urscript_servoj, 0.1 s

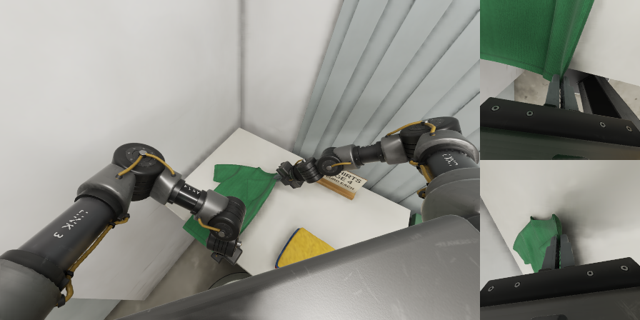R joints 66 51 -116 98 -11 -22 -10, 518 -302 58, 46 29 -84, -65 -54 -54, 4. L joints 71 -14 -125 105 -70 -27 -19, 275 -3 60, 6 5 -100, -77 -64 -8, 4. Torso joints 869. Base. Head -15 52. Camera 122 -21 777, 59 -16 -79, -26 -97 0
servoj([1.1458, 0.8986, -2.0313, 1.7109, -0.1899, -0.3924, -0.1748]) # right
rq_move(245) # right
servoj([1.2358, -0.2475, -2.1821, 1.8333, -1.2205, -0.4715, -0.3259]) # left
rq_move(245) # left
set_torso([0.869])
set_base([0.000, 0.000, 0.0000])
set_head([-0.2595, 0.9090])

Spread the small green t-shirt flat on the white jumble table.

servoj([1.1180, 0.9096, -2.0449, 1.6942, -0.1644, -0.3794, -0.1973]) # right
rq_move(255) # right
servoj([1.1788, -0.2427, -2.1719, 1.7914, -1.1991, -0.4965, -0.3765]) # left
rq_move(255) # left
set_base([0.000, 0.000, 0.0001])
